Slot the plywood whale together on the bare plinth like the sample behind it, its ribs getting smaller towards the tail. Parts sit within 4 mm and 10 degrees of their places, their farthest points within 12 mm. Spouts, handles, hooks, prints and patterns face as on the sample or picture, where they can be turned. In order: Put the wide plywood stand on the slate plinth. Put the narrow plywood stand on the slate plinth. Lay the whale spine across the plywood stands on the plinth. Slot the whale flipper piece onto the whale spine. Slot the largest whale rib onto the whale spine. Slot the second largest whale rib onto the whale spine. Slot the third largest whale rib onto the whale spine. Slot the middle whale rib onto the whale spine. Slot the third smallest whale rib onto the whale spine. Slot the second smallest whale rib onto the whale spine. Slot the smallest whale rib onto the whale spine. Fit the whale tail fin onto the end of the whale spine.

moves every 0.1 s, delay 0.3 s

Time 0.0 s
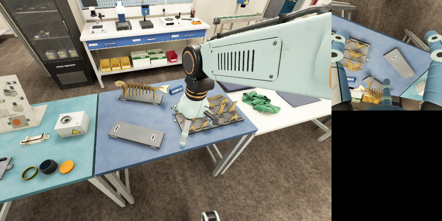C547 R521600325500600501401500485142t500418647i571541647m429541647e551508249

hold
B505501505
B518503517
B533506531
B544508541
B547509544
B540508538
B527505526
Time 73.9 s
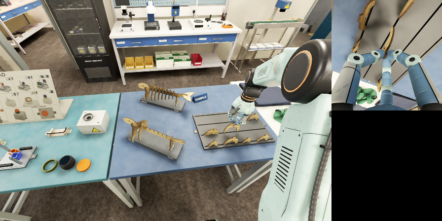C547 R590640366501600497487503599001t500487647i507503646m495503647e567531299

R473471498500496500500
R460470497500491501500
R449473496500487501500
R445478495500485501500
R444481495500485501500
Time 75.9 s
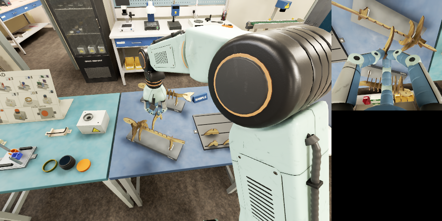C547 R482616355499600500412499547001t500488646i507503646m495503647e527525287

R494518500
R499510500
R501505500
hold
hold
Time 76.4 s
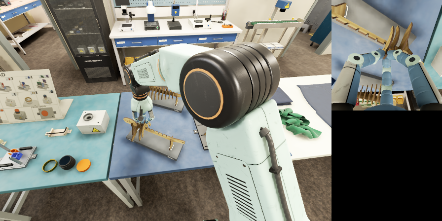C547 R473628354498600500409498542001t500488646i507503646m495503647e521530291

R500500500
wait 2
R500502500
R500505500501501499500
R500506500
R500505499
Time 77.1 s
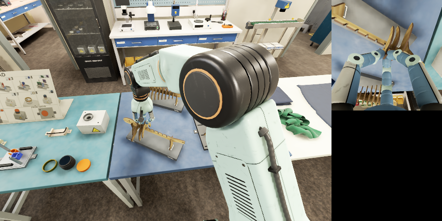C547 R473629354498600500409498542001t500488646i507503646m495503647e521530291

hold
hold
R500501500
hold
Rt500513494i485492490m516490489
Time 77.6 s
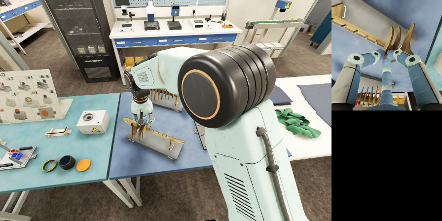C547 R473631354499600501409498542001t500488646i507503646m495503647e521531291

R500503500499500501500t500522487i475486479m526484477
R501505501498500502500t500529480i467481468m534480465
R501507501498500502500t500529480i467481468m534480465
R500508500
R499509500
R499509500
R500509500
R500510500
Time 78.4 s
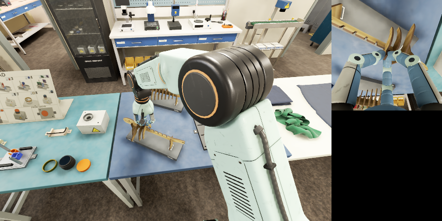C547 R474633355497600499410497543000t500489646i505503645m497503645e521532293

R499509500
R499507500
R500505500
hold
hold
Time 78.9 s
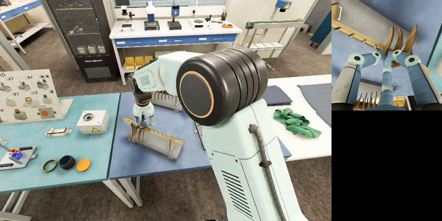C547 R474636355497600499410497543000t500489645i504503644m497503645e520533294

R500503500t500515492i482490487m519488486
R500501500t500501500i499500500m501500500
Rt500498500i502501500m498501500
R500500500t500496499i503501499m497501499
R501495500t500489500i509505500m489506499
R504488500t500481501i515508501m483508500
R516480499500502500500t500488501i515508502
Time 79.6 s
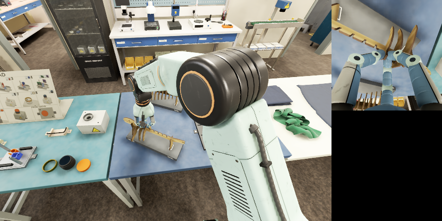C547 R474636354497600499410497543002t500488646i506505646m495505647e520533293

R531477498499505500500t500495500i510505501
R545481497499510500500m495502500
R554488496499515499500t500501500m498501500
R558495495499517498500
R559500496500517498500
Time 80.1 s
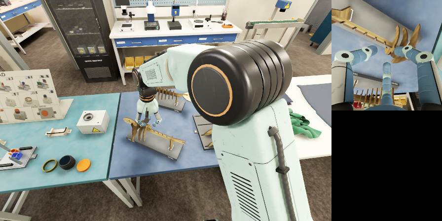C547 R484628354496600499412497547038t500472646i523513646m478513647e529526288

R559503496499517498500
R559505496499518498500
R559506495499518498500
R558507495500517498500
R558509495499517498500
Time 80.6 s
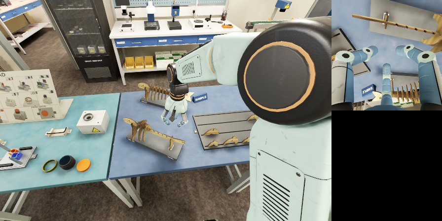C547 R516627352498600498432500573039t500472646i524514646m476514647e542519282

R558509496499517498500
R558509496499517498500
R558510496500517498500
R558511496500517498500
R557512496499516498500
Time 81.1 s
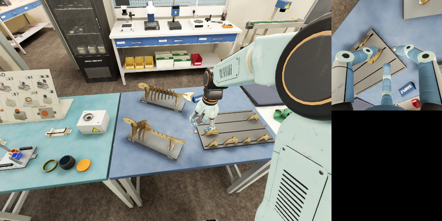C547 R548631350499600497459502591039t500472646i524514646m476514647e551518281

R551513496499512498500
R542513497500508499500
R529513498
R516510499
R505506500
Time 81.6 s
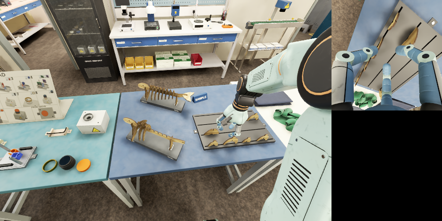C547 R578637348500600497486503599039t500472646i524514646m476514647e561521286

R501502500500500499500
hold
hold
R500503501t500504500i496498500m504498500
R500507501
